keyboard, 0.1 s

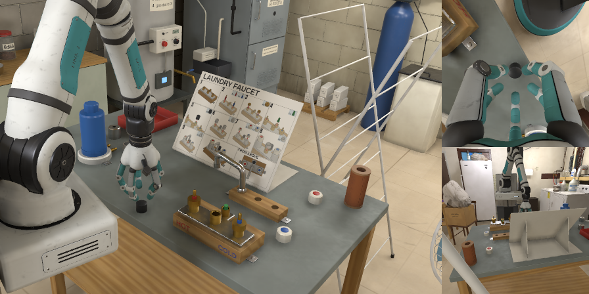R -179 692 1070, 0 100 0, -81 0 58, 50, tips 0 -33 147, 31 -10 146, 19 27 146, -19 27 147, -31 -10 146. Base. Camera 1609, 3 45 89, 100 -6 0

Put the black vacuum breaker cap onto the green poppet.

> f4 s1
